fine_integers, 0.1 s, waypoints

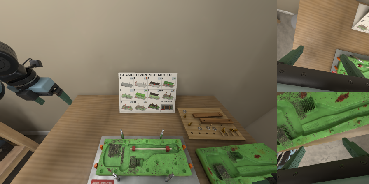R 194 -508 88, -1 0 -100, -1 -100 0, 110. L 430 356 296, 22 0 -98, 0 -100 0, 110. Base. Head 0 40. Camera 155 0 580, 77 0 -64, 0 -100 0
19427,-50789,8806,-31413,103,115,10994,43040,35599,29601,-31207,-28,-3439,11000,0,0,0,14,6974

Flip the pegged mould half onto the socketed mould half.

17583,-48186,5262,-31425,262,67,10994,43062,35567,29643,-31152,-171,-3472,11000,7,53,0,-34,6959
